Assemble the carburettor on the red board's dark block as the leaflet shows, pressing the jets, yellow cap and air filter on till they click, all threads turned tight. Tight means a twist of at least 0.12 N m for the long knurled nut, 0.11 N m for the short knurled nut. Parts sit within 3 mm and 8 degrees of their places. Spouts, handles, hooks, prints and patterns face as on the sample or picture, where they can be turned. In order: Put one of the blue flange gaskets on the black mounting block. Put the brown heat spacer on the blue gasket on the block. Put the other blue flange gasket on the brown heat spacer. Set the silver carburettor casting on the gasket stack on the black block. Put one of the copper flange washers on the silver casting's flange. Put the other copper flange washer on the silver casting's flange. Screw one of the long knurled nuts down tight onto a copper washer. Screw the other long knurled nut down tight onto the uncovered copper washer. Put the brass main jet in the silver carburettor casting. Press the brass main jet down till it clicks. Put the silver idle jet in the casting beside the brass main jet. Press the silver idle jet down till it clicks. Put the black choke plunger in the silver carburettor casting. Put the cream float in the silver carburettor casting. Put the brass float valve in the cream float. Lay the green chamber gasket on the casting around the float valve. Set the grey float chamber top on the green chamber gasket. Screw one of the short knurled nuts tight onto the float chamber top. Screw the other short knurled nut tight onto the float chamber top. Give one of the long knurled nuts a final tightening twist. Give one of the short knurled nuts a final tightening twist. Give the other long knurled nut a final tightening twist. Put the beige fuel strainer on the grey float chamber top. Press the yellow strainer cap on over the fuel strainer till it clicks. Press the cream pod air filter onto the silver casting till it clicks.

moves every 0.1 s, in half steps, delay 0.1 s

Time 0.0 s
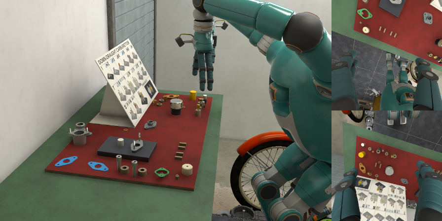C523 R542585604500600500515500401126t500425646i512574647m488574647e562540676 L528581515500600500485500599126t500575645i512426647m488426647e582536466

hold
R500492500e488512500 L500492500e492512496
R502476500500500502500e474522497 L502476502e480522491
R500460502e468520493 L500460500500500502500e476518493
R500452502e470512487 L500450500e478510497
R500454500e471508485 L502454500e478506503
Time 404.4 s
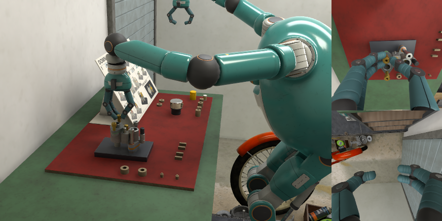C523 R521576732500600500402500518042t500470629i512529630m488529630e588546711 L463616522501600500598499480007t500515646i512490647m488489647e526567486

L498500504500388500500t500505500i500493500m500492500
L496500502500386500500t500503500
L494502501500386500500t500501500m500496500
L494502497498384500500m500499500
L496500496498386500500m500501500
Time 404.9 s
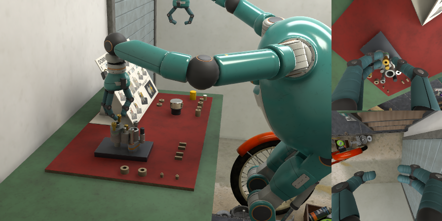C523 R521576732500600500402500518042t500470629i512529630m488529630e588546711 L462616524500600501570499572020t500520646i512483647m488481647e526568486

L498498496500386500500
L502500496502386498500
L501502494500386498500
L501500494500386500500
L502500496500386500500
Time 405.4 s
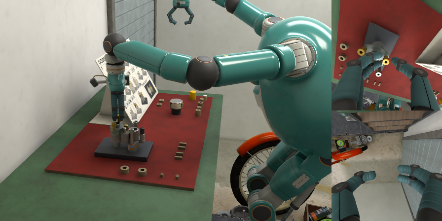C523 R521576732500600500402500518042t500470629i512529630m488529630e588546711 L462616522500600500470500595020t500519646i512482647m488482647e526569486

L504500496500386500500
L506502497500386498500
L506500497500386498500
L504500500500386500500
L504500500500386500500
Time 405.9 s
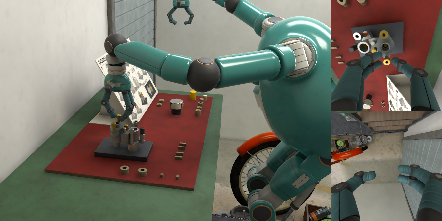C523 R521576732500600500402500518042t500470629i512529630m488529630e588546711 L463616521500600500402500520019t500519646i512482647m488482647e526570485

L504500502502386500500
L504500502502384498500
L504500504500386498500
L503500506500386498500
L501500506500386500500
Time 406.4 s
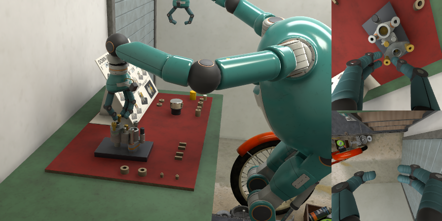C523 R521576732500600500402500518042t500470629i512529630m488529630e588546711 L464616522500600500436500423019t500519646i512482647m488482647e527571484

L500502504500386500500
L500502504500386498500
L500500504500386498500
L498500504500394500500
L498500502500434500500
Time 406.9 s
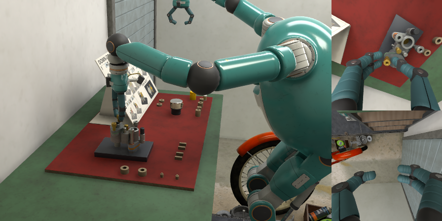C523 R521576732500600500402500518042t500470629i512529630m488529630e588546711 L464616523500600500536500407019t500519646i512482647m488482647e526572485

L500500502502476500500
hold
L500500500500500500500
hold
hold
L500500498500512500500t500496500i500505500m500505500
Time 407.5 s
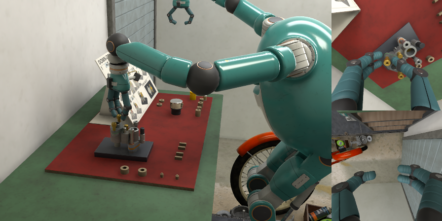C523 R521576732500600500402500518042t500470629i512529630m488529630e588546711 L464616523500600500562500421019t500519646i512482647m488482647e526572486

L500500496500528500500t500495500i500506500m500506500
L502500496500562500500t500495500
L502500496500596502500t500496499i500503499m500503499
L501500494500612502500t500492496i500506497m500506497
L501500494500616500500t500491496i500507497m500507497
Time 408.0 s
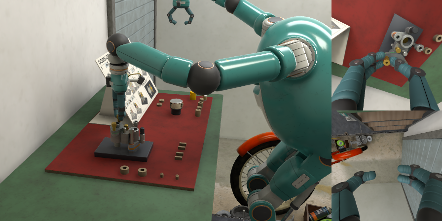C523 R521576732500600500402500518042t500470629i512529630m488529630e588546711 L464617522500600500511500401009t500514645i512488647m488487647e527572485

L499500494498616500500t500493497i500505498
L500498496500614502500t500492497i500504499m500508497
L498498496500614502500i500502499
L498498496500616500500t500492497i500502499m500509497
L496498496498616500500
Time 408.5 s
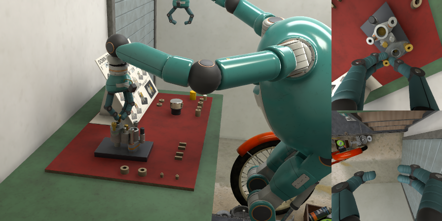C523 R521576732500600500402500518042t500470629i512529630m488529630e588546711 L463617521500600500418500443003t500512644i512495644m488488646e527571484

L496500498498616502500m500508497
L496500498500616502500t500493497i500500501
L496498498500616500500t500494498i500499501m500507498
L496498500498616500500
L496498500498616500500t500495498i500498500m500505498
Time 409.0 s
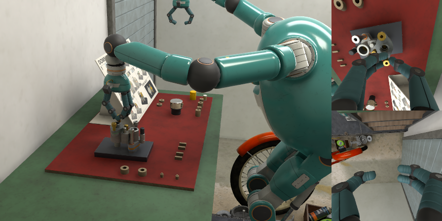C523 R521576732500600500402500518042t500470629i512529630m488529630e588546711 L462617521500600500411500546004t500513645i512495644m488488646e527570485

L498500500500614500500t500496498
L498500502500614500500t500497499i500497501m500503499
L498500502500616502500
L498500502500616502500t500494498i500499501m500504499
L500500504500614500500i500501500
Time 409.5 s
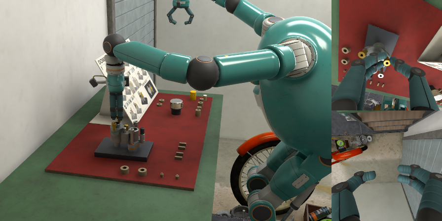C523 R521576732500600500402500518042t500470629i512529630m488529630e588546711 L461617522500600500499500600006t500514645i512492645m488489646e526569486

L500500504500616500500i500501500
L502500502500616502500m500503499
L502500502500614502500t500495498i500499500
L504500502498614500500t500496499m500502499
L504500502498616500500t500497499i500498501
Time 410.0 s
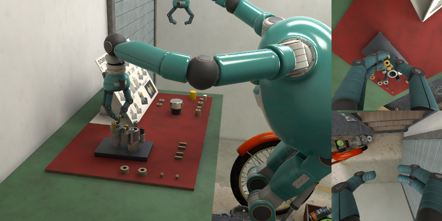C523 R521576732500600500402500518042t500470629i512529630m488529630e588546711 L462617523500600500587500549006t500514645i512492645m488489647e526568486

L504500500500616502500m500502499
L504500498500608502500
L502500498500568500500i500499500
L500500498500524500500m500502499
L498500500500504500500t500498499
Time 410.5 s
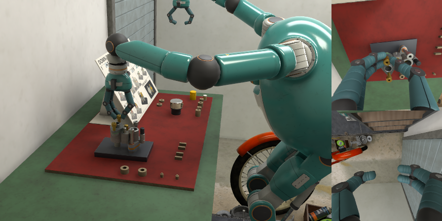C523 R521576732500600500402500518042t500470629i512529630m488529630e588546711 L463617523500600500594500467007t500514646i512491646m488488647e526568485

Lt500497499
hold
L500500498500496500500t500499500m500501500
L500500498500492500500t500501500i500499500m500499500
L498500498500480500500t500502500i500498500m500497500
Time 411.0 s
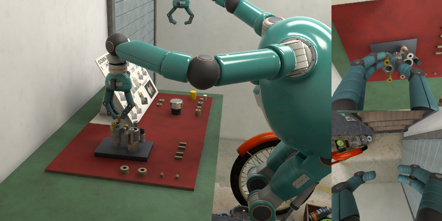C523 R521576732500600500402500518042t500470629i512529630m488529630e588546711 L463617523500600500595500468008t500515646i512490646m488488647e526568485

L498500500500464500500t500504500i500496500m500496500
L496500500500432500500t500504500i500495500m500495500
L496500498500402498500
L496500498500390498500t500501500i500496501
L496500498500386500500i500497501
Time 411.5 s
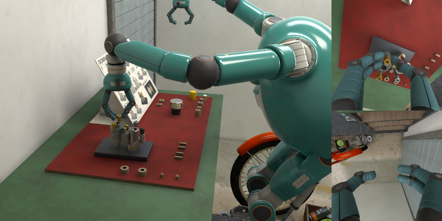C523 R521576732500600500402500518042t500470629i512529630m488529630e588546711 L462617523500600500596500527018t500519646i512485646m488483647e526568486

L498500498500386500500
L498500496500386500500
L498500496500386500500i500499500
L500500496500386500500i500499500
L500500496500386500500
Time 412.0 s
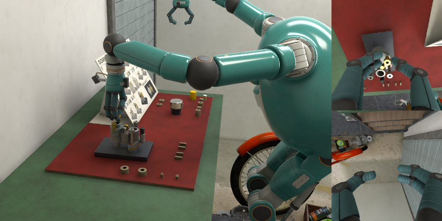C523 R521576732500600500402500518042t500470629i512529630m488529630e588546711 L461617522500600500523500597019t500519646i512483646m488482647e526568486

L499500494500386500500
L502500496502386500500
L504500496502386500500
L504500496500386498500
L504500496500386498500
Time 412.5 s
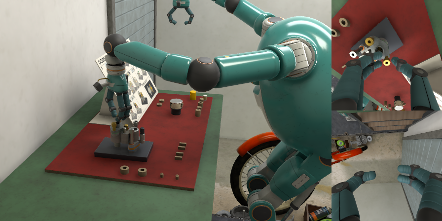C523 R521576732500600500402500518042t500470629i512529630m488529630e588546711 L462617521500600500426499567019t500519646i512482647m488482647e526569485

L504500500500386500500
L504500500500386500500
L506500499500384498500
L506500501500386498500
L504502502500386500500
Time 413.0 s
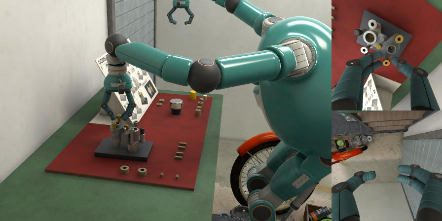C523 R521576732500600500402500518042t500470629i512529630m488529630e588546711 L463616521500600500406500467019t500519646i512482647m488482647e527570485

L502502504500386500500
L502500504502386500500
L503498506502386500500
L500500504500386498500
L500500504500388498500
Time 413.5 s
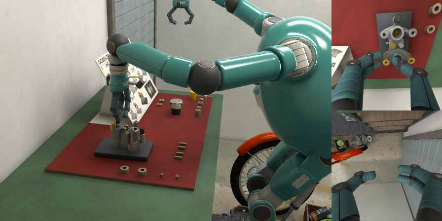C523 R521576732500600500402500518042t500470629i512529630m488529630e588546711 L464617522499600500484500401019t500519646i512482647m488482647e527571484

L498500504500386500500
L498500504500394500500
L500502504500434500500
L500502502500476500500
L500500500
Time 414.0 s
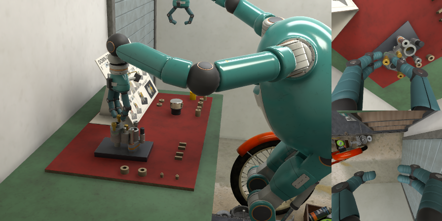C523 R521576732500600500402500518042t500470629i512529630m488529630e588546711 L464617523500600500562500421019t500519646i512482647m488482647e527573485

hold
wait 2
L500500500500510500500t500494500i500505500m500505500
L500500498500528500500
L500500496500564500500m500505500
L499500494500596500500t500496498i500502499m500503499
